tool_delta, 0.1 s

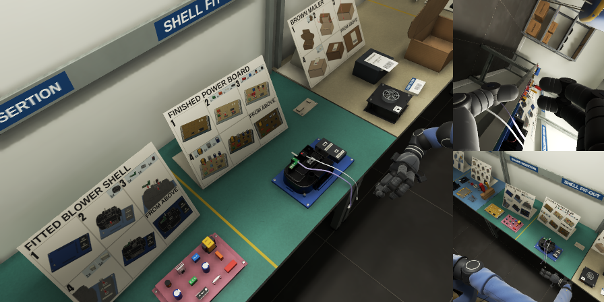R 443 1002 595, -67 18 -72, 19 -90 -39, 28, tips 0 -26 158, 15 24 160, -15 24 160. Base. Camera 1804, -6 78 63, 100 7 0

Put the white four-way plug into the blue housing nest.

R502501496506501501501t500500500i500500500m500500500 B500500500
